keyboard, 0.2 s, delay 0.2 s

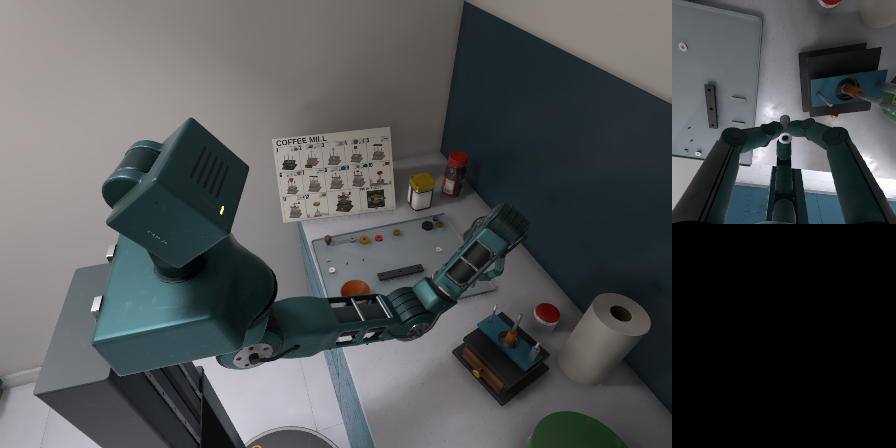R 306 759 625, 0 100 1, -10 1 -99, 9, tips 0 -10 152, 11 7 151, -13 8 152. Base. Camera 991, -3 68 73, 100 4 0

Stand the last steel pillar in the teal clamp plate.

> d13 r6 s19 x9
